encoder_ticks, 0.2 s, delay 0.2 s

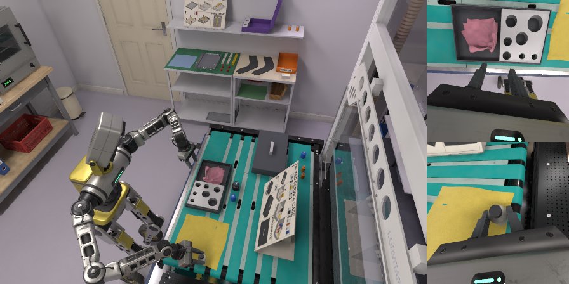R joints 78 52 -89 96 -127 41 40, 607 -205 42, 70 25 -67, 34 -94 0, 37. L joints 101 59 -79 116 -89 98 47, 425 241 182, 26 0 -97, -17 -98 -5, 48. Torso joints 412. Base. Camera 848 -677 1370, -21 67 -71, 96 27 -4
2936,2638,1032,3141,603,2510,2499,37,3196,2724,1150,3373,1037,3160,2582,48,412,0,0,2048

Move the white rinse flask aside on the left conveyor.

2977,2640,1040,3158,641,2548,2486,33,3196,2725,1150,3374,1038,3161,2582,48,412,0,0,2048
